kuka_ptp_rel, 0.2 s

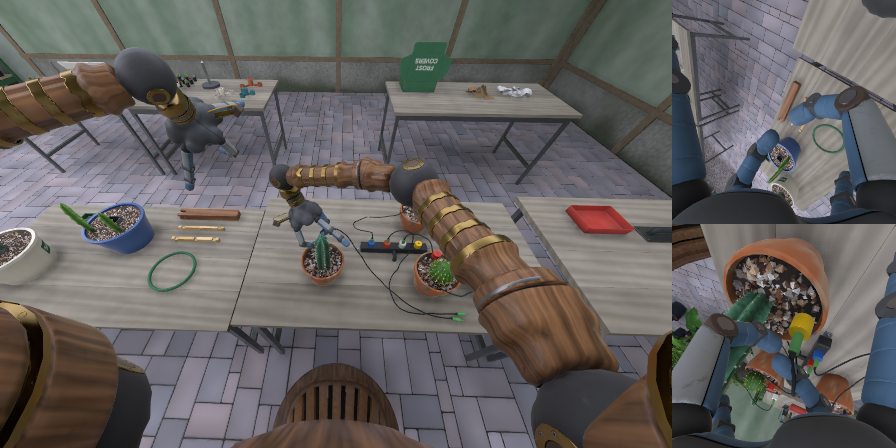R joints -5 81 -105 65 96 -103 105, 604 78 180, -29 -43 -86, 83 -56 0, 0, tips 0 -17 162, 141 0 162, -9 3 152, -139 0 164. L joints 72 100 -78 124 72 -80 122, 697 374 519, 57 12 -81, -30 -89 -34, 25, tips 0 22 163, 144 0 159, 0 -23 163, -140 0 163. Torso joints 449. Base. Camera 114 6 888, 63 2 -77, 3 -100 0

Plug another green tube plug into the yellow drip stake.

R: PTP_REL {A1 -0.01, A2 -0.01, A3 0.00, A4 -0.05, A5 -0.01, A6 0.00, A7 -0.04}
R: GRIP(37.4)
R: SET_index({index_x 3.1, index_y 0.0, index_z -2.9})
R: SET_middle({middle_x 6.8, middle_y 15.3, middle_z 3.6})
R: SET_ring({ring_x -0.9, ring_y 0.0, ring_z -0.1})
L: GRIP(25.7)
